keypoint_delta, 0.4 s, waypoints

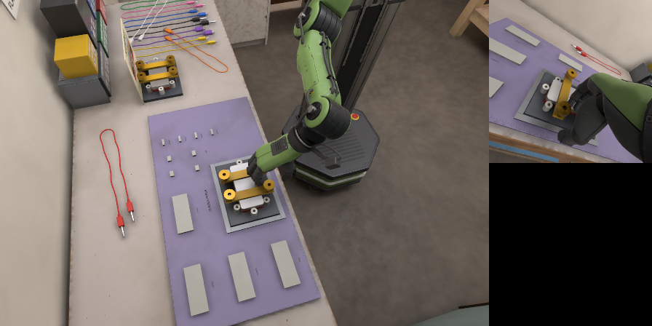R 72 653 341, 5 100 -2, -99 5 -10, 46, tips 15 16 124, 21 77 125, 4 78 125, -12 79 122. Base. Camera 728, 0 86 51, 100 -1 0

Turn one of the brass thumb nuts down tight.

R503502540489504506479495506t500500500i500500500m500499500r499497499 B500500500
